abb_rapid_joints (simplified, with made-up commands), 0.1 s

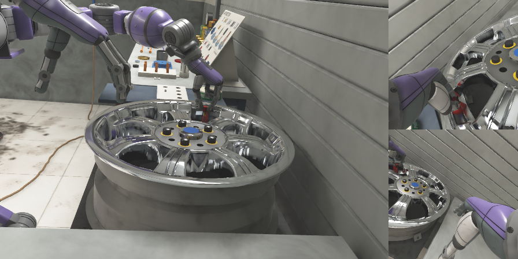R joints 147 85 -72 128 91 -93 43, 418 -310 1043, 0 0 -100, 100 0 0, 96, tips 15 -12 123, 21 106 124, 4 106 125, -13 107 122. L joints 131 37 -95 81 76 -57 32, 679 135 883, 0 0 -100, -96 29 0, 2, tips 15 -34 124, 16 -58 125, 6 -44 67, -10 -42 59. Torso joints 290. Base. Camera 525 -830 1197, 12 92 -37, 99 -9 10
T_ROB_R: MoveAbsJ [146.8,84.5,-72.1,127.8,90.5,-93.1,43.1], v10, fine, tool0;
T_ROB_R: g_MoveTo 96.0;
T_ROB_R: Set_thumb [15.0,-12.0,123.1];
T_ROB_R: Set_index [21.1,105.6,124.2];
T_ROB_R: Set_middle [3.9,106.3,125.3];
T_ROB_R: Set_ring [-12.5,106.7,121.6];
T_ROB_L: MoveAbsJ [130.5,36.9,-95.0,80.7,75.6,-56.7,32.4], v10, fine, tool0;
T_ROB_L: g_MoveTo 1.8;
T_ROB_L: Set_thumb [15.2,-34.0,123.7];
T_ROB_L: Set_index [16.0,-57.6,125.0];
T_ROB_L: Set_middle [6.2,-44.0,66.8];
T_ROB_L: Set_ring [-10.0,-41.9,59.2];
Set_torso [290.5];
Set_base [0.0,0.0,0.0];

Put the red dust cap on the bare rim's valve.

T_ROB_R: MoveAbsJ [147.2,84.3,-71.8,127.5,90.9,-93.6,43.1], v20, fine, tool0;
T_ROB_L: MoveAbsJ [131.9,37.1,-96.5,81.1,76.6,-56.0,32.7], v60, fine, tool0;
T_ROB_L: g_MoveTo 0.0;
T_ROB_L: Set_thumb [15.9,-38.8,122.4];
T_ROB_L: Set_index [16.7,-53.7,123.8];
T_ROB_L: Set_middle [6.1,-43.9,66.5];
T_ROB_L: Set_ring [-10.0,-41.6,59.6];
Set_torso [287.5];
Set_base [0.1,0.0,0.0];
